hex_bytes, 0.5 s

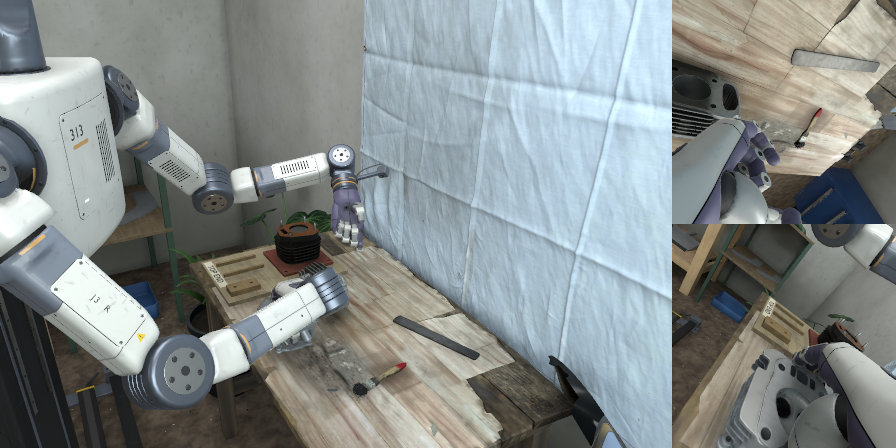R -108 679 964, -14 96 26, -42 -29 86, 92, tips 16 -2 125, 20 107 122, 5 102 126, -14 107 121, -28 105 102. L 55 544 1099, 14 0 -99, 0 -100 0, 28, tips 16 -17 106, 16 -77 108, 6 -44 74, -10 -40 66, -22 -38 59. Base. Camera 764, 0 42 91, 100 0 0

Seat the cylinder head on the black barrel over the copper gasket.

6F67676B654391FB3B3267EF7FE7FF8008008007F17F47F6810803802800800800800800800800800800B54800800800800800800800800800800800800800800800800800800
